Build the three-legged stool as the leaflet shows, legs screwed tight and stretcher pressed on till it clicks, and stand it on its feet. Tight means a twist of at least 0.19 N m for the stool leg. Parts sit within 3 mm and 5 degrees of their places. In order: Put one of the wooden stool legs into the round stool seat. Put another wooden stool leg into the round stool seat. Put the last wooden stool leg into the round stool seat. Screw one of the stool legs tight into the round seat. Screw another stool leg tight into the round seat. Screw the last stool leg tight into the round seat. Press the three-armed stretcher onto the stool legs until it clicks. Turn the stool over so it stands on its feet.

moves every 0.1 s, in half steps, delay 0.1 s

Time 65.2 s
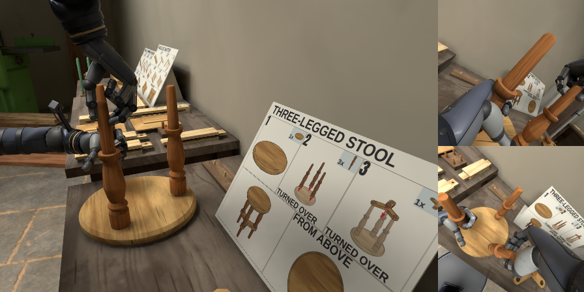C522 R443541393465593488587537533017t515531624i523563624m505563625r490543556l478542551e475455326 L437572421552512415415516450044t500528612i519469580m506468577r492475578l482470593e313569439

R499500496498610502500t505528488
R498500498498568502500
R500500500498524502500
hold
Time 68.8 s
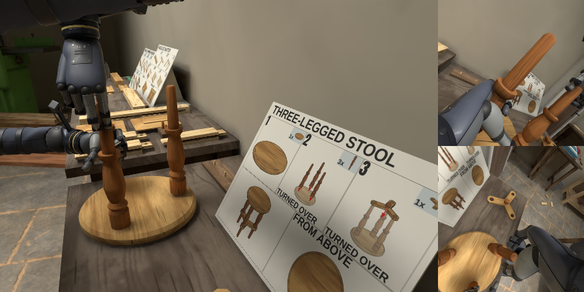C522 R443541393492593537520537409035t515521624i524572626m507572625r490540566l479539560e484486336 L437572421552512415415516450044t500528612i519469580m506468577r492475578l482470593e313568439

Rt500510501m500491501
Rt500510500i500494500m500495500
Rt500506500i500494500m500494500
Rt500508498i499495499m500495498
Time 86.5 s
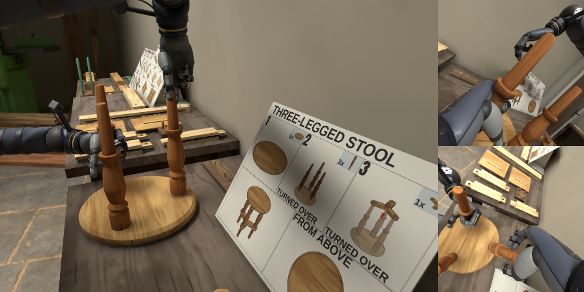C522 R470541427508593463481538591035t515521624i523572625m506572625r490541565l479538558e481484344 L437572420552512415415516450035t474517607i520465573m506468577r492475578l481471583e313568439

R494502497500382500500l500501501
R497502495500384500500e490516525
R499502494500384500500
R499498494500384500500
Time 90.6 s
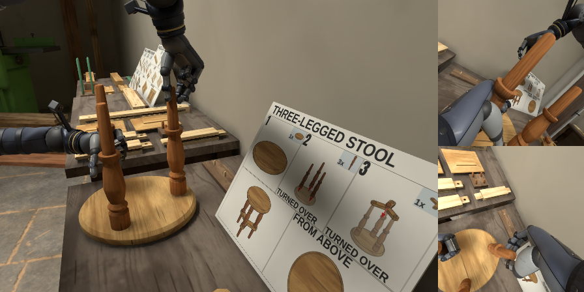C522 R471541427474593474563536568016t512532623i523563624m506563623r490543556l478542551e480477343 L437572420552512415415516450035t474517607i520465573m506468577r492475578l481471583e313568439

R500502498496618501500t508533485i498484494
R498502498496618501500t508533484
R498502498498618502500t508534484i497483494e479484531
R498502498498618502500
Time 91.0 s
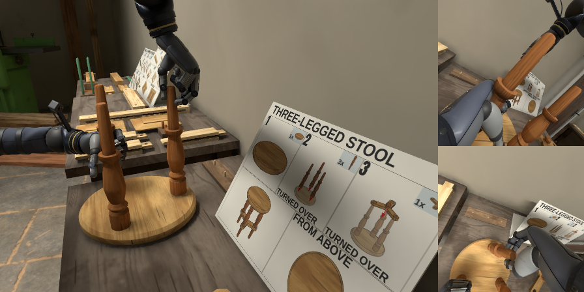C522 R470541426463593504593537494016t512532623i525563624m505563623r490543556l478542551e476471347 L437572420552512415415516450035t474517607i520465573m506468577r492475578l481471583e313569439

R498502498498618502500e481494532
R498502500500610502500t509533485i497484494
R500502500500568502500
R502502502499524504500
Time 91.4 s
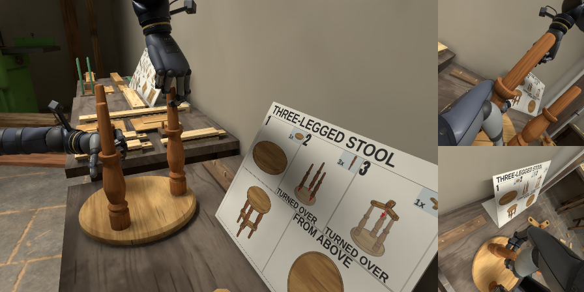C522 R470541426478593529559536428016t512532623i524563624m505563623r490543556l478542551e472469353 L437572420551512415415516450036t474517607i520465573m506468577r492475578l481471583e313569439

Rt509531486m500489497
R504502503502500502500
hold
Rt506524491i498488496m501493498
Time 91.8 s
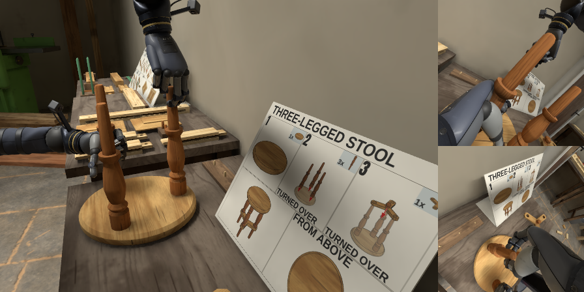C522 R470541426479593529555536425016t514532623i523563624m505562624r490543556l478542551e472469354 L437572420551512415415516450036t474517607i520465573m506468577r492475578l481471583e313569439

R506502503502494502500t501509498i499496499m500498499
R506502503502480502500t499499500i500501500m500501500
R507502505502442502500t499498500i500502500m500503500e509498483
R507502507502404502500t500497499i500503500m500504500e514500476
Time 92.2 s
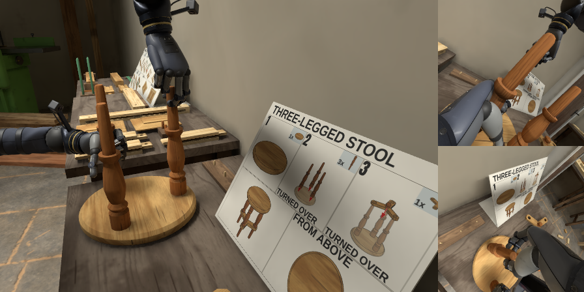C522 R470541426475593527563537432019t513530624i523565625m505562624r490543556l478542551e472470354 L437572420551512415415516451036t474517607i520465573m506468577r492475578l481471583e313569439

R507502509502386500500t500496499i500503500m500505500e519508470
R503502507502382500500t501492500i500507500m501508501r500498503l501498502e518510472
R501500506500382500500t501494501i500504500r500498506l500498505
R499500506500384500500m501504501r500499504l500499504
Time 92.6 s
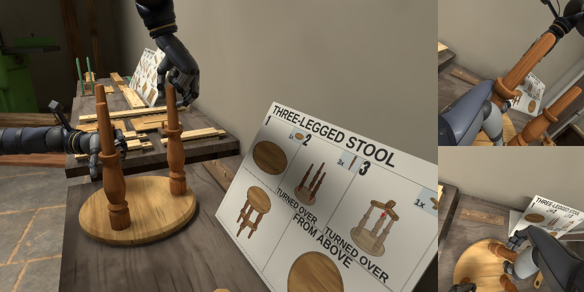C522 R470541427462593499593538502031t514524623i524570625m505570624r490542557l479541552e475471349 L437572420552512415415516450036t474517607i520465573m506468577r492475578l481471583e313569439

R497502506500384500500t501499501i500500501r500499503l500499503e517524478
R495500505502384500500r500500502l500500502
R495500505502384500500
R496502501500384500500r500500502l500500502e511530494
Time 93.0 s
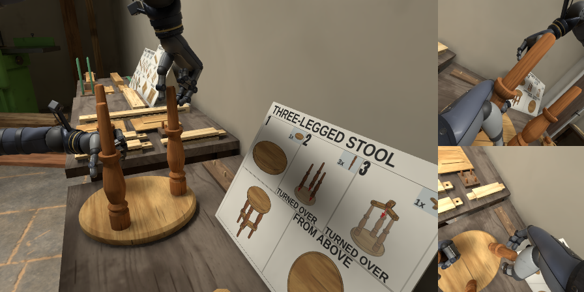C522 R470541427476593471558538573035t515522624i524572626m506572625r490541562l478539556e479476344 L437572420552512415415516450036t474517607i520465573m506468577r492475578l481471583e313569439

R496500501500384500500r500500502
R494500501500384500500r500500502l501500502
R494502499500384500500r500500502e502536512
R494502499502382500500
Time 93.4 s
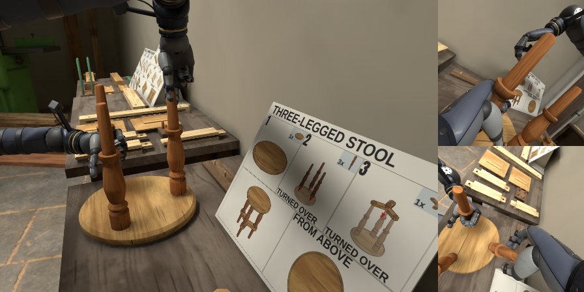C522 R470541427507593463481538591035t515522624i524572626m506572625r490541564l478539558e481484344 L437572420552512415415516450036t474517607i520465573m506468577r492475578l481471583e313569439

R494500497502382500500l500500501e494526523
R497500495500384500500r500499501
R497500495500384500500e488512528
R499500496500384500500
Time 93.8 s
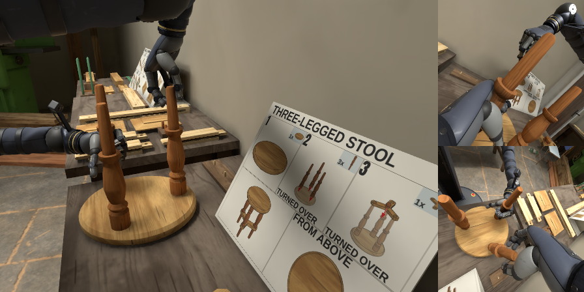C522 R470541427533593483418537544035t515522624i524572626m506572625r490540566l478539559e480490349 L437572420552512415415516450036t474517607i520465573m506468577r492475578l481471583e313568439

R501500494500384498500
R501502494500384500500e488504523
R503502494498382500500
R505500495498382500500e490494515
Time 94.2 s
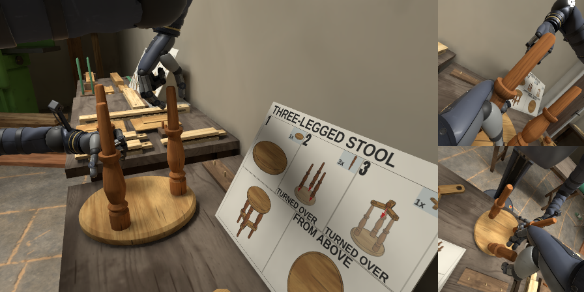C522 R470541427534593514414537465035t515522624i524572626m506572625r490540566l478539560e478492354 L437572420552512415415516450036t474517607i520465573m506468577r492475578l481471583e313568439

R505500497500384500500
R507500497500392500500
R504500499500432500500e500494502
hold
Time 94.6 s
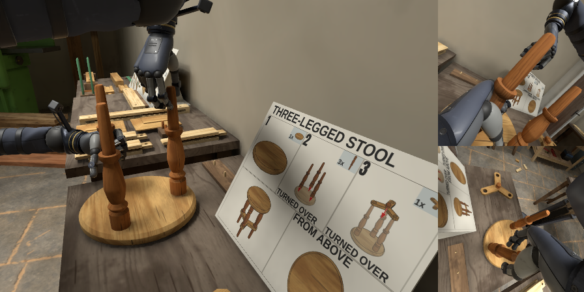C522 R470541426513593535467537414035t515522624i524572626m506572625r490540566l478539560e476491356 L437572420552512415415516450036t474517607i520465573m506468577r492475578l481471583e313569440

hold
hold
Rt500504500i500495500m500497501
Rt500505500i500494500m500490501
Rt500505500i500494500m500493500
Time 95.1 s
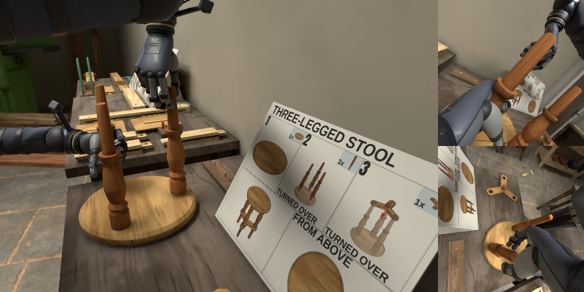C522 R470541427512593535470537412034t515522624i524571626m506572625r490540566l478539560e476490356 L437572420552512415415516450036t474517607i520465573m506468577r492475578l481471583e313568439

Rt500505500i500494500m500494500
Rt500504500m500498499
Rt500504500i500498500
Rt502516495i499490497m500490496r500500499l500500499
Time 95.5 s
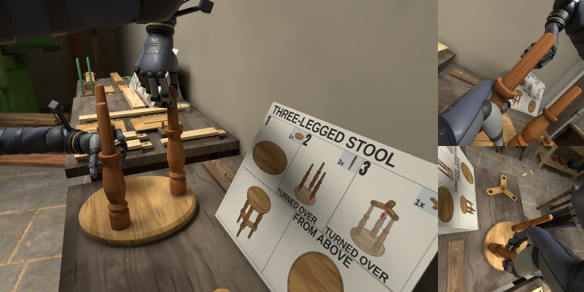C522 R470541426512593535470537412021t515528625i524564626m506565626r490540566l478539560e476490356 L437572420552512415415516450036t474517607i520465573m506468577r492475578l481471583e313568439

Rt504532486i497482493m500483492r500500497l501500497
R500502502500508500500t505537482i497479491m499479490
R497502504500548500500t503533485i497483493m499481491r500500497
R495500505500592500500t503531486i497485494r500500497l501500498e500504498
R495500505502614498500t504529487m500482492l500500498
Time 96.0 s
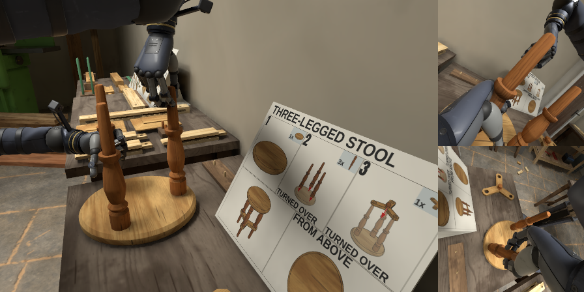C522 R470541426517593532457537418017t515531624i525561625m505565625r490540563l479539557e476491357 L437572420552512415415516450036t474517607i520465573m506468577r492475578l481471583e313568439

R497500508502618498500t504526490i497488496m500484493r500500497l500500498e508500485
R499500508502618498500t504524491i498489496m501485494r500500497l500500498e511498479
R499500508502618498500t503523491l500501498e514496476
R501502508502616498500t503522492i498489496m501486494r500501497l500501498e514492472
